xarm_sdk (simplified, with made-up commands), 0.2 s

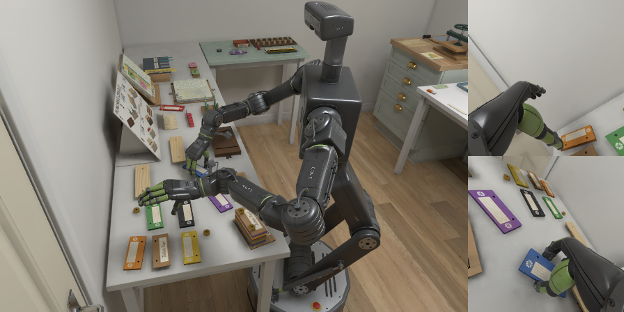R 485 9 19, 0 0 -100, 56 83 0, 51, tips 15 12 125, 23 78 125, 6 78 125, -10 42 59, -22 41 54. L 524 388 179, 64 22 -74, -70 -24 -67, 96, tips 15 12 123, 21 -106 124, 4 -106 125, -13 -107 122, -28 -104 102. Base. Camera 206 1108 927, 10 -80 -60, -99 -13 1
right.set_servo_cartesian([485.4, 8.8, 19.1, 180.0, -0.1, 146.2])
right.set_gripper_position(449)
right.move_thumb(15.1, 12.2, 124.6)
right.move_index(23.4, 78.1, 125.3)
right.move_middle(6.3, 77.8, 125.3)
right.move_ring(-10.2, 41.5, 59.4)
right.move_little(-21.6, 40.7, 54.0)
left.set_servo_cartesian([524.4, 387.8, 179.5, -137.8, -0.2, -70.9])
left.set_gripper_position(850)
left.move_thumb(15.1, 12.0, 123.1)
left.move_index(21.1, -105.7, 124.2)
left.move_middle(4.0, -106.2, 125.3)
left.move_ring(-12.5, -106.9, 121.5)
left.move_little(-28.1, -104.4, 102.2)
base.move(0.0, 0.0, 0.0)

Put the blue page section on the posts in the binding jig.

right.set_servo_cartesian([485.2, 8.5, 41.6, 179.8, 0.0, 146.2])
right.set_gripper_position(318)
right.move_thumb(15.0, 17.3, 124.3)
right.move_index(23.3, 76.5, 125.1)
right.move_middle(6.3, 73.8, 124.6)
right.move_ring(-10.3, 41.8, 59.5)
right.move_little(-21.2, 40.7, 54.0)
left.set_servo_cartesian([524.2, 387.8, 179.7, -137.8, -0.2, -70.9])
base.move(-0.1, -0.2, 0.0)
